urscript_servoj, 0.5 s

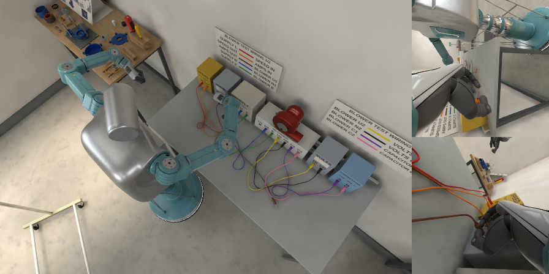R joints 66 17 -69 58 97 -46 -77, 599 -25 45, 34 16 -93, -4 99 16, 2, tips 19 34 106, 20 57 108, 6 46 63. L joints 47 95 -63 96 149 -64 -152, 379 424 140, 58 -27 -77, 42 91 0, 13, tips 17 -27 107, 17 -67 108, 6 -44 74. Torso joints 352. Base. Camera 22 -631 1358, 23 35 -91, 68 -72 -11
servoj([1.1552, 0.3019, -1.2088, 1.0091, 1.6975, -0.8076, -1.3501]) # right
rq_move(249) # right
set_thumb([0.019, 0.034, 0.106]) # right
set_index([0.020, 0.057, 0.108]) # right
set_middle([0.006, 0.046, 0.063]) # right
servoj([0.8202, 1.6605, -1.1034, 1.6723, 2.5992, -1.1178, -2.6557]) # left
rq_move(221) # left
set_thumb([0.017, -0.027, 0.107]) # left
set_index([0.017, -0.067, 0.108]) # left
set_middle([0.006, -0.044, 0.074]) # left
set_torso([0.352])
set_base([0.000, 0.000, 0.0000])

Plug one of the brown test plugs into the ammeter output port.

servoj([1.1614, 0.2845, -1.1988, 0.9677, 1.7060, -0.8135, -1.3795]) # right
rq_move(255) # right
set_thumb([0.019, 0.050, 0.099]) # right
set_index([0.022, 0.042, 0.097]) # right
set_middle([0.007, 0.046, 0.063]) # right
servoj([0.8207, 1.6559, -1.1017, 1.6676, 2.5965, -1.1202, -2.6530]) # left
rq_move(220) # left
set_index([0.017, -0.066, 0.108]) # left
set_base([0.000, 0.000, 0.0001])
